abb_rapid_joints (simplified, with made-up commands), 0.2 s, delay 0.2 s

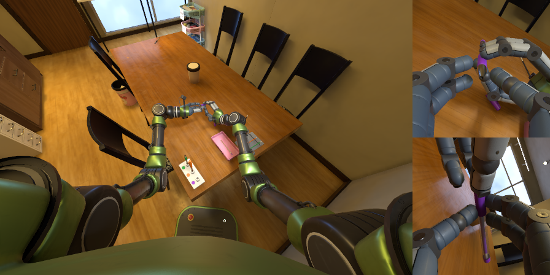R joints -12 22 78 46 -63 -33, 732 67 133, 69 72 10, 19 -30 93, 5, tips 0 -11 145, 12 11 146, -12 10 146. L joints 8 21 84 85 -88 42, 704 99 144, 70 -62 -35, -54 -78 30, 18, tips 0 18 146, 12 -17 147, -12 -16 146. Torso joints 519. Base. Camera 104 7 741, 54 5 -84, 9 -100 0
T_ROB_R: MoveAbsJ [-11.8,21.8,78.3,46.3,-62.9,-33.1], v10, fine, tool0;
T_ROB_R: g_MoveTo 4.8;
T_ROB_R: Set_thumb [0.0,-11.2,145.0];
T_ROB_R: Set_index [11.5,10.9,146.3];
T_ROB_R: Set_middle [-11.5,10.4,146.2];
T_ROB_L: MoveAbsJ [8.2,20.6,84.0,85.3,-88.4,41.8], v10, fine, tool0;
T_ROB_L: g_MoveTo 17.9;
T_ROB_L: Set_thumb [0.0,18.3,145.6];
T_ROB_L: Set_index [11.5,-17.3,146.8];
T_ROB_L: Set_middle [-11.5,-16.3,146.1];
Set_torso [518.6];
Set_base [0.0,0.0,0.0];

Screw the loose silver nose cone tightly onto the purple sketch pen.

T_ROB_R: MoveAbsJ [-11.8,21.9,78.2,46.3,-62.9,-33.1], v10, fine, tool0;
T_ROB_R: g_MoveTo 0.0;
T_ROB_R: Set_thumb [0.0,4.3,138.1];
T_ROB_R: Set_index [11.5,-1.8,140.9];
T_ROB_R: Set_middle [-11.5,-0.9,141.0];
T_ROB_L: MoveAbsJ [5.4,12.3,88.9,105.9,-54.8,77.2], v500, fine, tool0;
T_ROB_L: g_MoveTo 17.8;
T_ROB_L: Set_index [11.5,-17.3,147.0];
T_ROB_L: Set_middle [-11.5,-15.7,146.1];
